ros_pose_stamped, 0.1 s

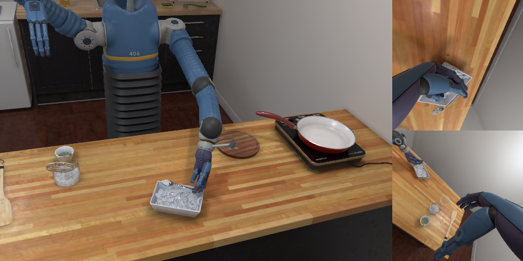R 659 -433 1363, 0 0 -100, 100 0 0, 116, tips 15 -27 139, 23 111 142, 6 111 142, -11 112 137. L 1155 12 1008, 80 -59 -16, 13 -9 99, 0, tips 15 -35 144, 24 -45 143, 6 -49 142, -9 -36 58. Camera 2010 -362 1893, -76 31 -57, 33 94 8
right_pose: {position: {x: 0.6590, y: -0.4327, z: 1.3631}, orientation: {x: -0.707, y: -0.707, z: 0.000, w: 0.001}}
right_gripper: {position: 0.1162}
right_thumb: {thumb_x: 0.0150, thumb_y: -0.0270, thumb_z: 0.1387}
right_index: {index_x: 0.0230, index_y: 0.1107, index_z: 0.1422}
right_middle: {middle_x: 0.0061, middle_y: 0.1110, middle_z: 0.1421}
right_ring: {ring_x: -0.0106, ring_y: 0.1115, ring_z: 0.1375}
left_pose: {position: {x: 1.1552, y: 0.0121, z: 1.0078}, orientation: {x: 0.678, y: 0.344, z: 0.292, w: 0.580}}
left_gripper: {position: 0.0000}
left_thumb: {thumb_x: 0.0147, thumb_y: -0.0348, thumb_z: 0.1442}
left_index: {index_x: 0.0241, index_y: -0.0455, index_z: 0.1425}
left_middle: {middle_x: 0.0060, middle_y: -0.0491, middle_z: 0.1421}
left_ring: {ring_x: -0.0089, ring_y: -0.0360, ring_z: 0.0578}

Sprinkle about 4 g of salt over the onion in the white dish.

right_pose: {position: {x: 0.6589, y: -0.4328, z: 1.3631}, orientation: {x: -0.707, y: -0.707, z: 0.000, w: 0.001}}
left_pose: {position: {x: 1.1637, y: 0.0258, z: 1.0062}, orientation: {x: 0.676, y: 0.349, z: 0.301, w: 0.575}}
left_thumb: {thumb_x: 0.0174, thumb_y: -0.0475, thumb_z: 0.1431}
left_index: {index_x: 0.0218, index_y: -0.0389, index_z: 0.1396}
left_middle: {middle_x: 0.0054, middle_y: -0.0438, middle_z: 0.1394}
left_ring: {ring_x: -0.0089, ring_y: -0.0361, ring_z: 0.0579}
